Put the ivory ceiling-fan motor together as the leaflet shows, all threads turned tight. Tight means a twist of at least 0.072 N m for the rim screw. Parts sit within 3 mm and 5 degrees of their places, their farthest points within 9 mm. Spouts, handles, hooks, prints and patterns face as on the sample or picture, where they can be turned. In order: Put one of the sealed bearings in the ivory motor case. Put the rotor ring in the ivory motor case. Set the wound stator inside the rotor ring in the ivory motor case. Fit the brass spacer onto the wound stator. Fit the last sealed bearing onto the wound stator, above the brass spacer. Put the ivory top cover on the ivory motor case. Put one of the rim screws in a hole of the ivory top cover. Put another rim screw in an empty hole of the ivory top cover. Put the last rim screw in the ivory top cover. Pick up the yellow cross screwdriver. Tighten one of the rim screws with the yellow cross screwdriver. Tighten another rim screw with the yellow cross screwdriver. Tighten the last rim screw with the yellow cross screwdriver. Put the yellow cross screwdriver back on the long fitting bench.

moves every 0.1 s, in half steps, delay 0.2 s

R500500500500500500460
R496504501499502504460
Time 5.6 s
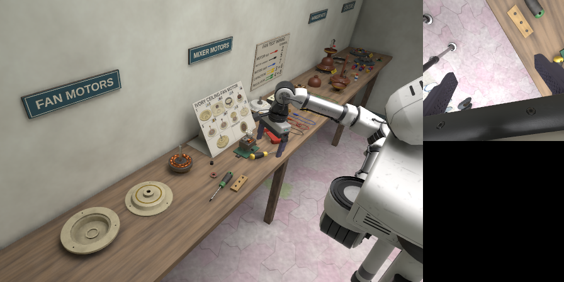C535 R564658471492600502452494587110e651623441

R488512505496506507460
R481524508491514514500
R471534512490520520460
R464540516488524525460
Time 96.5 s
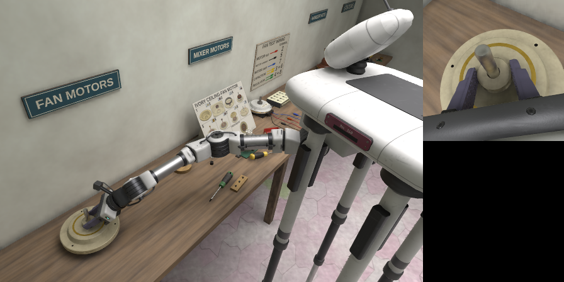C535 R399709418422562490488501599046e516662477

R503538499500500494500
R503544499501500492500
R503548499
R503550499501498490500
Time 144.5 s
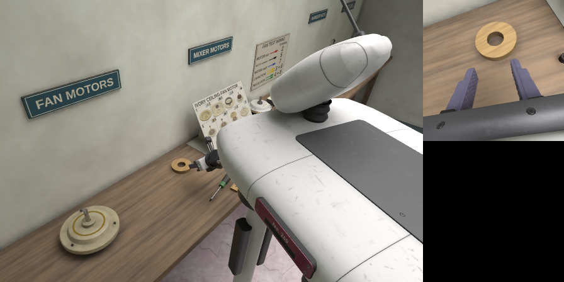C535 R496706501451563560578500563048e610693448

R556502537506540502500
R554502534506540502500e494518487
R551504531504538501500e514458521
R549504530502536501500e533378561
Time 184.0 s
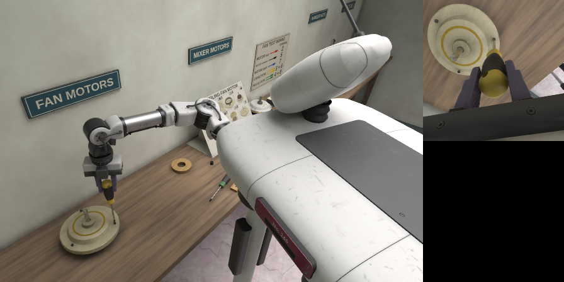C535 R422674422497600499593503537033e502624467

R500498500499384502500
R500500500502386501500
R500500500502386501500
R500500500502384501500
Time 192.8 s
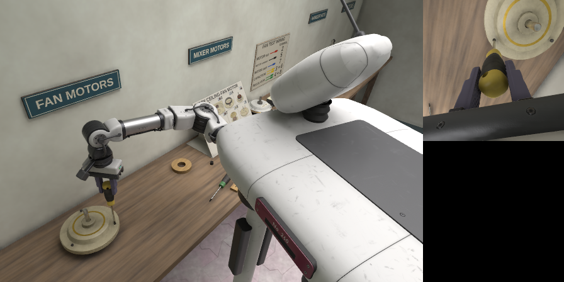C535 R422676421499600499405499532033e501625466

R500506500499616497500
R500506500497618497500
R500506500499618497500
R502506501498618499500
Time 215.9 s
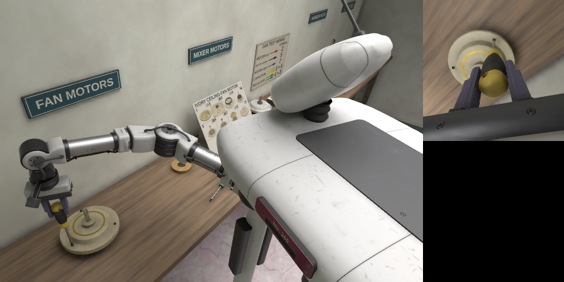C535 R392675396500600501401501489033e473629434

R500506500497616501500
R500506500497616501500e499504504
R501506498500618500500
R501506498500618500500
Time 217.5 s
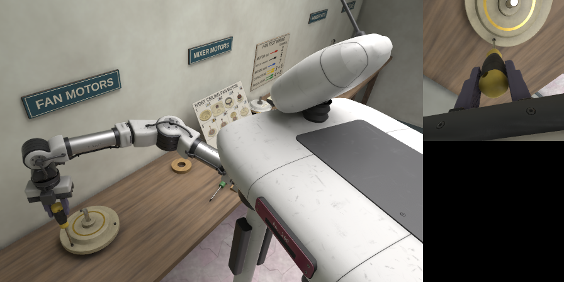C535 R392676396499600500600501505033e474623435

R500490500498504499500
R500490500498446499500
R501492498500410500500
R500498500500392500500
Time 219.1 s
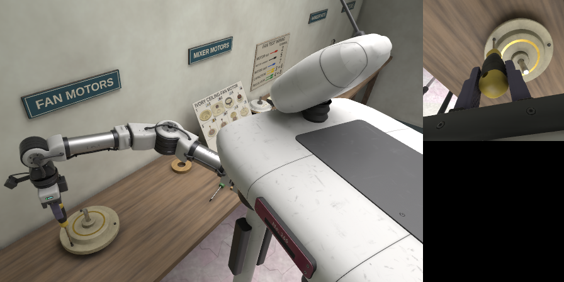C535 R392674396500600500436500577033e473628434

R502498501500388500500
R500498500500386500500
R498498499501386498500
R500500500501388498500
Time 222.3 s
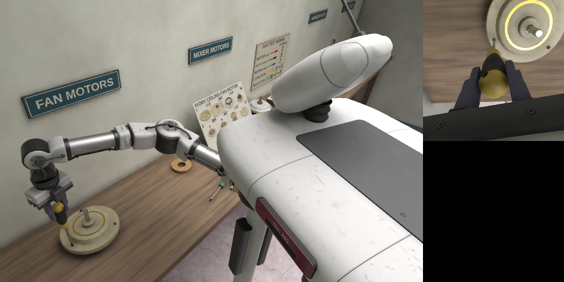C535 R392676396499600500566501575033e474626435

R498508499500618500500
R498508499500618500500
R500508500499610502500
R500508500497574501500
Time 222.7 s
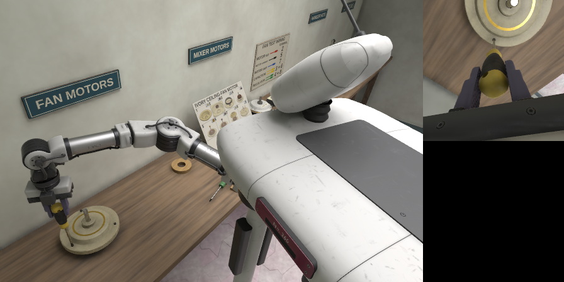C535 R392676396499600501600501505033e474624435

hold
R498508499498508499500
hold
hold
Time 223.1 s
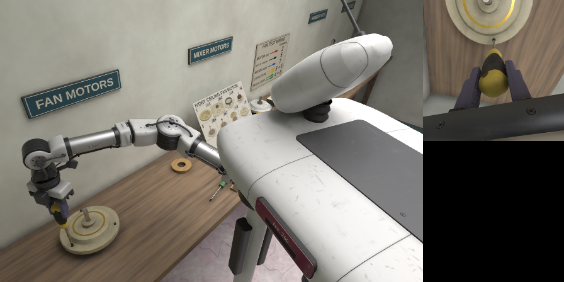C535 R392676396498600501596502474033e475623435

R500498500
R500490500500494500500
R500488500500458500500
R501492498500416500500
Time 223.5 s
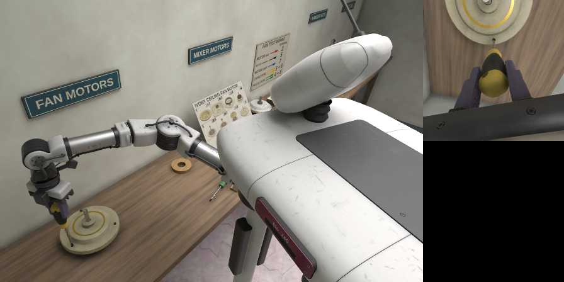C535 R392675396499600500597501475033e475623435

R500498500498390499500
R500500500498384499500
R500500500500384500500
R500498500502386501500
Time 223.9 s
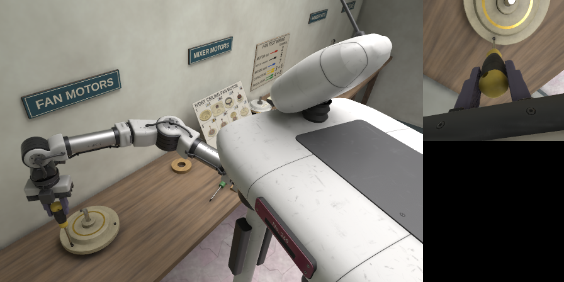C535 R392674396499600499592502540033e474624435

R500498500500386500500
R500500500501384498500
R500500500501384498500
R501498498500384500500
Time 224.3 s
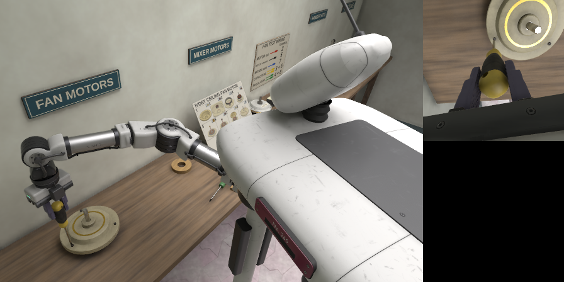C535 R392674396500600499536501593033e474626435

R501498498500384500500
R500500500500384500500
R500500500500386500500
R500500500499386497500
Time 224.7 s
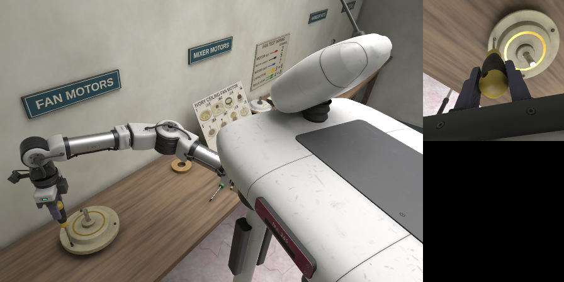C535 R392674396500600500457500590033e473628435

R502498501501384498500
R500498500500384500500
R499498502500384500500
R500500500501384498500
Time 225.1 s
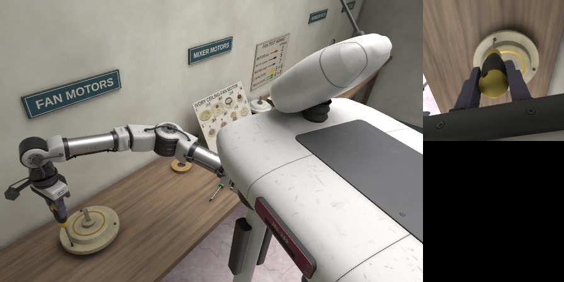C535 R392674396500600500405500533033e473629435

R500500500501384498500
R500498500500386500500
R499498502498386499500
R500500500501384498500
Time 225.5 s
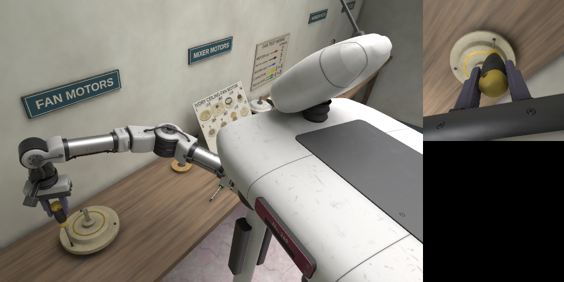C535 R392674396500600501411501455033e473630435

R501500498501384498500
R501500498500392500500
R500506500500430500500
R499514502500476500500
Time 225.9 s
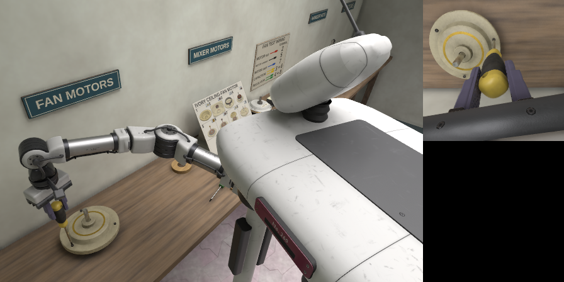C535 R392674396500600501469501405033e473631435

R500514500500538500500
R500506500500586500500
R500506500500612500500
R500506500500616500500
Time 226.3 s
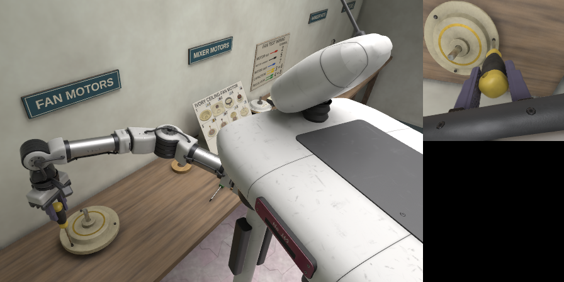C535 R392676396499600502455501411033e473631435

R500506500500616500500
R501506498500618500500e500508500
R500506500500618500500
R501506498500618500500
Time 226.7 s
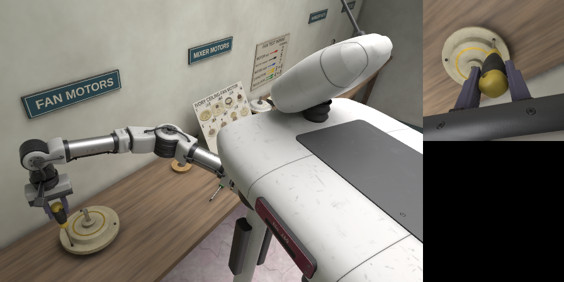C535 R392676396500600501405501469033e472631435

R502506501497618501500
R503506499497618501500
R500506500497618501500
R499506497498618499500
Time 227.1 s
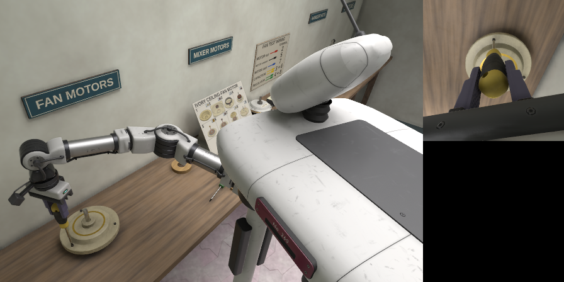C535 R393676396500600500412500547033e473631435

R499506497498618499500
R501506498500616500500
R501506498499616502500
R501506498497618501500
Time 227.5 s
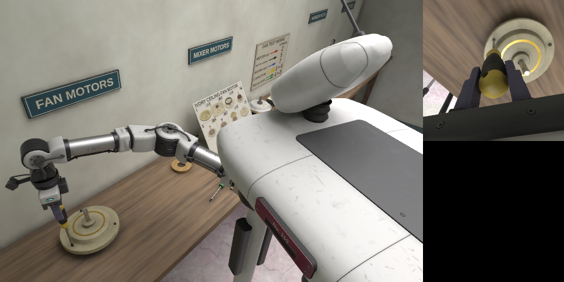C535 R392676396500600500472500596033e473629435

R498506499497618501500
R498506499498618499500
R499506497498618499500
R501506498499618502500
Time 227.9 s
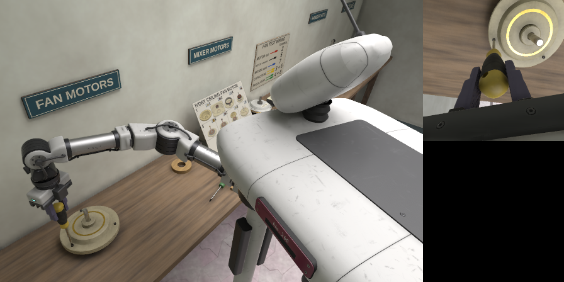C535 R392676396499600500550501587033e474627435

R501506498499618502500
R498506499497618501500
R498508499497618501500
R498506499499608502500
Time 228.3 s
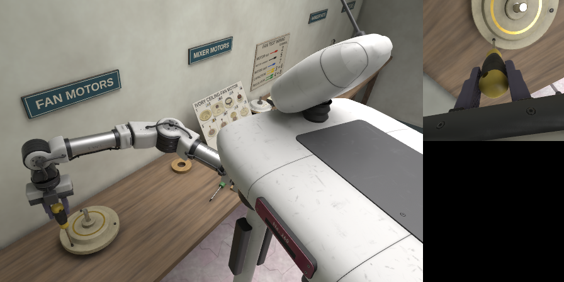C535 R392676396499600500597501525033e474625435

R498498499
R498492499498504499500
R500490500498448499500
R500492500500410500500
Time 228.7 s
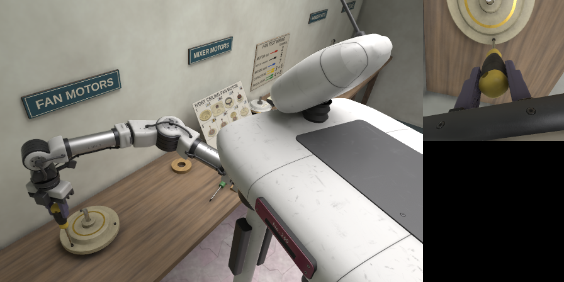C535 R392676396499600500598501482033e474624435

R500496500500392500500
R500498500500388500500
R500500500500388500500
R500500500500386500500
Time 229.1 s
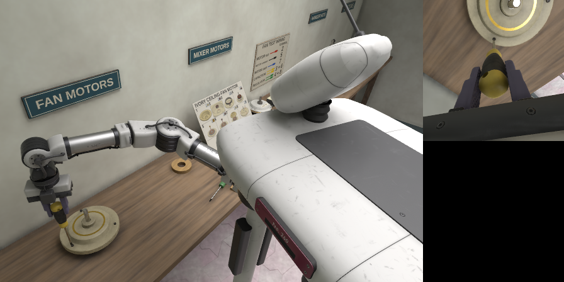C535 R392675396499600499588501547033e474625435

R500500500500386500500
R501498498500388500500
R502498501501388498500
R500498500501386498500
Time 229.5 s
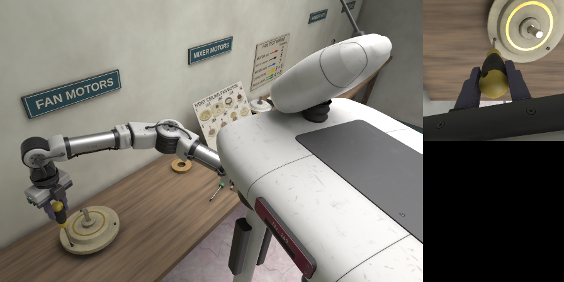C535 R392675396499600499529501596033e474627435

R500500500500386500500
R501500498500388500500
R502500501500388500500
R500498500501386498500
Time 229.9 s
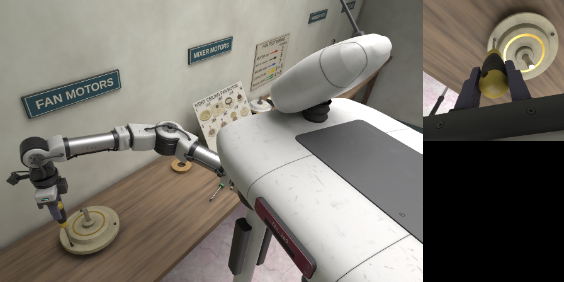C535 R392675396500600500453500588033e473629435

R500498500501386498500
R500498500500388500500
R500500500498388499500
R499500502499388497500
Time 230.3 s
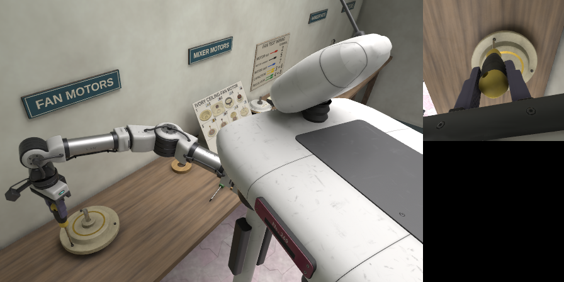C535 R392675396500600500404500529033e473630435

R500500500501386498500
R500498500500386500500
R500498500500386500500
R500498500500388500500
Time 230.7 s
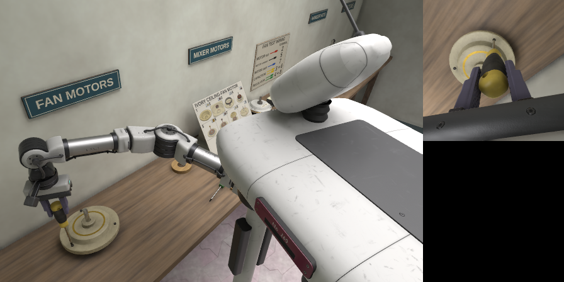C535 R392675396500600501412501453033e472631435

R500500500500388500500
R500500500500394500500
R500500500501430498500
hold
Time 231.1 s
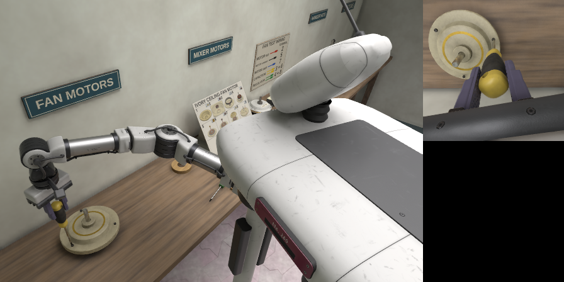C535 R392675396499600501469501405033e473631435

R500498500500494500500
hold
hold
hold
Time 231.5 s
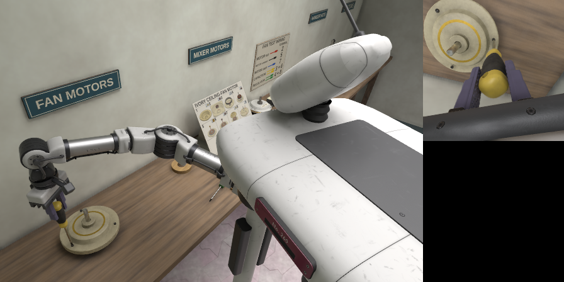C535 R392675396499600501482501402033e473631435

R500508500
R501516503500508500500
R501514503500546500500
R502506501500586500500
R500506500500610500500
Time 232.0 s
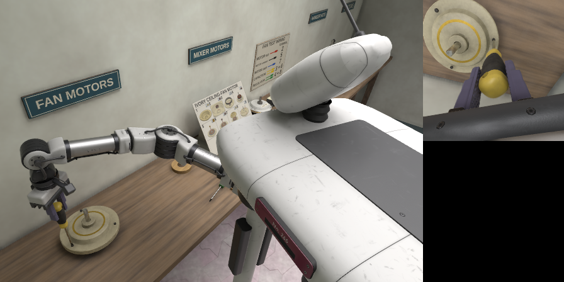C535 R392676397499600501478501402033e473632436

R500506500500616500500
R500506500500618500500e497504497
R500506500500618500500
R500506500500616500500
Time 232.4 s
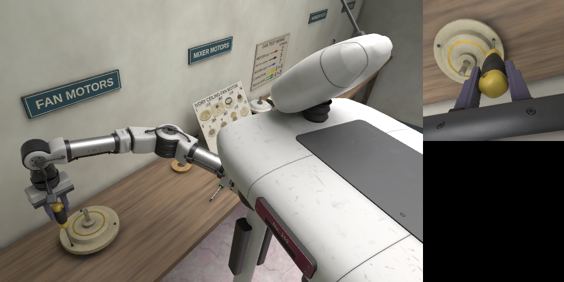C535 R393676397500600501418500443033e473631435

R500506500498616499500
R500506500498616499500
R500508500500618500500
R500508500500618500500
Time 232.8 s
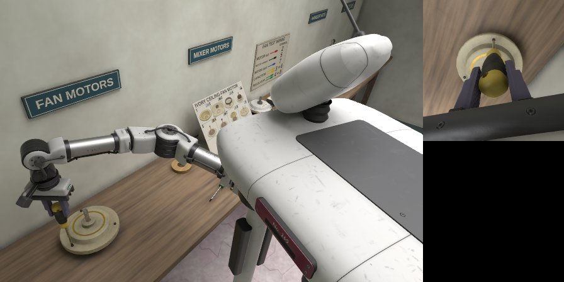C535 R392676397500600500402500519033e473631435

R500508500500616500500
R500508500498616499500
R500508500500616500500
R501508498500616500500
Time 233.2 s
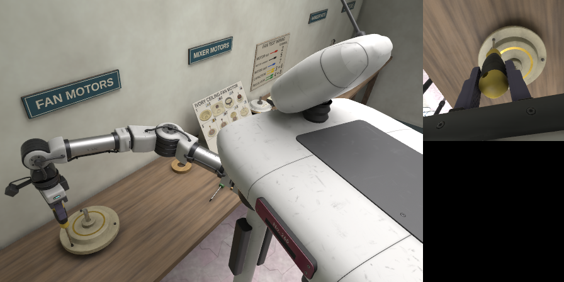C535 R392676397500600500445500584033e473630435

R501508498500616500500
R500508500498618499500
R500508500497618501500
R500508500499618502500
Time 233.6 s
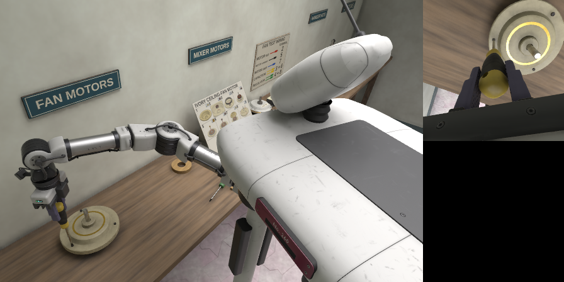C535 R393676396499600500522500598033e474628436

R498508499500616500500
R498508499498616499500
R497508501500616500500e502500501
R500508500499618502500
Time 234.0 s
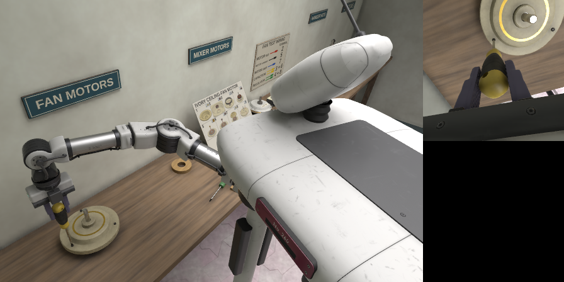C535 R392676396499600500585501552033e474626435

R499506502499608502500
R499500502
R499492502500504500500
R498490499500448500500
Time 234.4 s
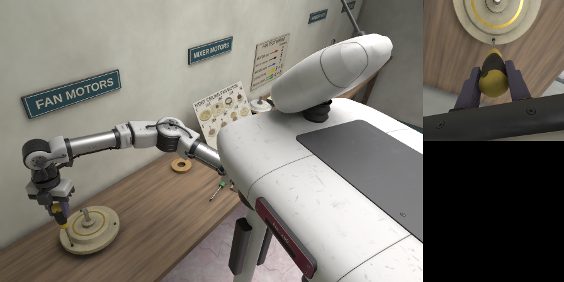C535 R393676396498600500598502480033e474625436

R500492500500410500500
R500498500500392500500
R500500500500388500500
R500500500500388500500
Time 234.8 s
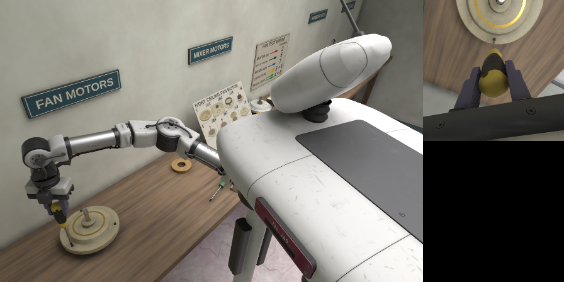C535 R392675396499600500598502520033e474626436

R500498500500386500500
R500498500500386500500
R500498500501388498500
R500500500501388498500
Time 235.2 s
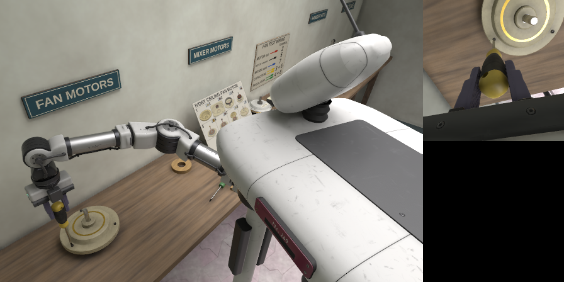C535 R392675397499600499555502583033e474627436

R501500498500388500500
R501500498500386500500
R502498501500386500500
R500498500500386500500
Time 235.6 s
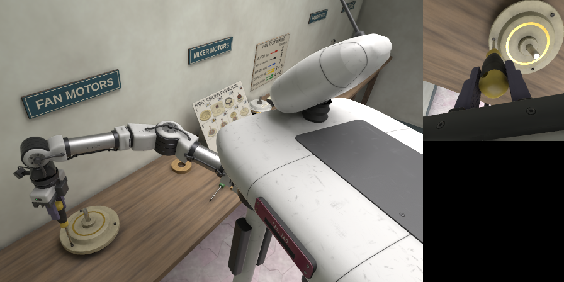C535 R392675396500600499481501598033e473629435

R500498500500388500500
R500500500500388500500
R500500500501388498500
R500500500501386498500
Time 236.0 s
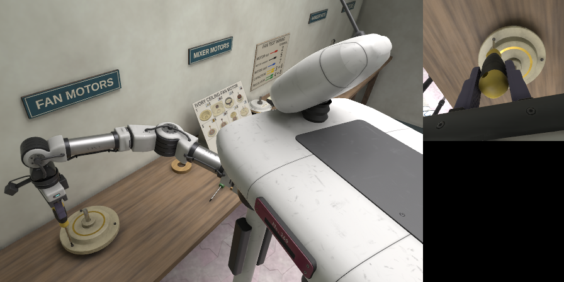C535 R392675397500600500417500556033e473630435

R500498500501386498500
R502498501500386500500
R500498500500388500500
R500500500500388500500
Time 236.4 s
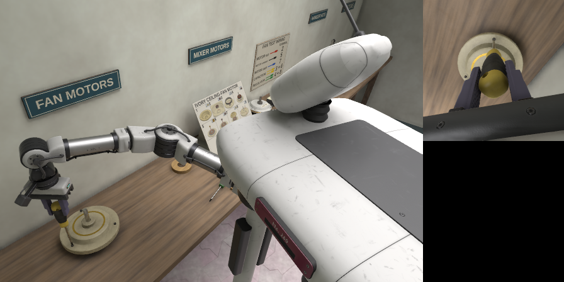C535 R392675397501600501402501481033e473631435

R500500500501388498500
R500500500501386498500
R500500500501394498500
R500508500500430500500
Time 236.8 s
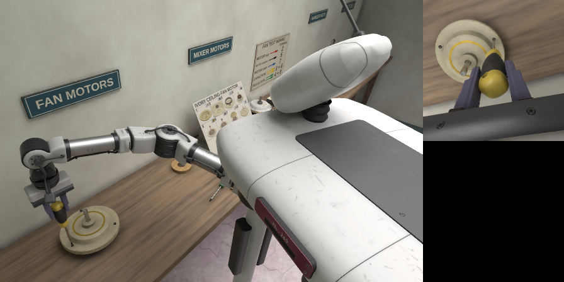C535 R393675397500600501444501417033e473631435

R500514500500478500500
R500512500500538500500
R500508500500584500500
R500508500500610500500
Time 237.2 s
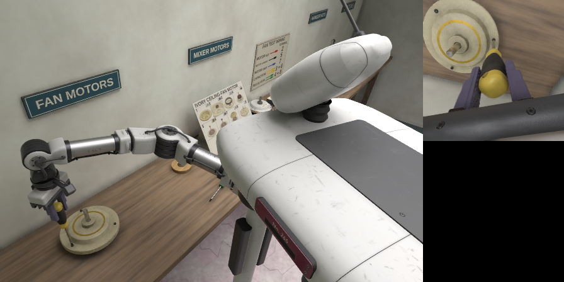C535 R392676397499600501478501402033e473632436

R499508502500616500500
R500508500500616500500e500506500
R500508500500616500500
R500508500500616500500
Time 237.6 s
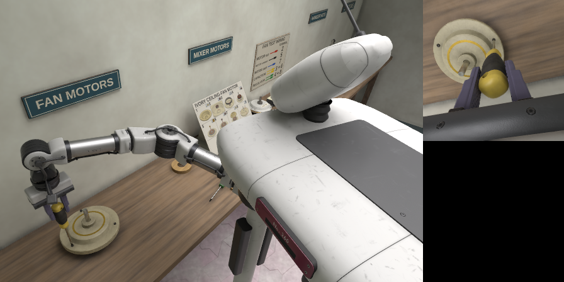C535 R392676397500600501419500442033e473632435

R500508500498616499500
R500508500500614500500
R500508500500614500500
R500508500500616500500
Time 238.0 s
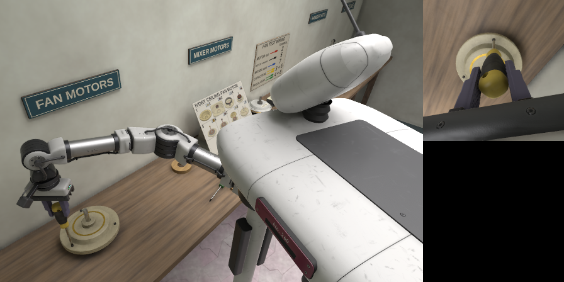C535 R392676397500600500401500517033e473631435

R500508500498616499500
R500506500498616499500
R500506500500612500500
R501506498500594500500
